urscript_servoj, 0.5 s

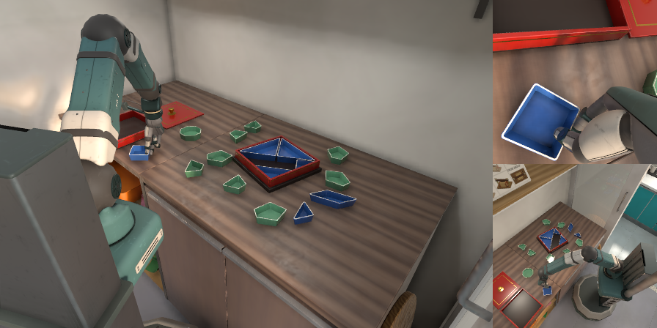R joints -16 44 90 45 11, 546 166 22, -59 -6 -80, 80 8 -60, 0, tips 33 49 120, 21 50 122, 5 40 64. Torso joints 544. Base. Camera -333 -409 640, 81 20 -56, 25 -97 1
servoj([-0.2875, 0.7709, 1.5782, 0.7870, 0.1877])
rq_move(255)
set_thumb([0.033, 0.049, 0.120])
set_index([0.021, 0.050, 0.122])
set_middle([0.005, 0.040, 0.064])
set_torso([0.544])
set_base([0.000, 0.000, 0.0000])

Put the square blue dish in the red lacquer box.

servoj([-0.2862, 0.7337, 1.5805, 0.8212, 0.1910])
set_thumb([0.026, 0.060, 0.115])
set_index([0.020, 0.045, 0.121])
set_middle([0.005, 0.040, 0.063])
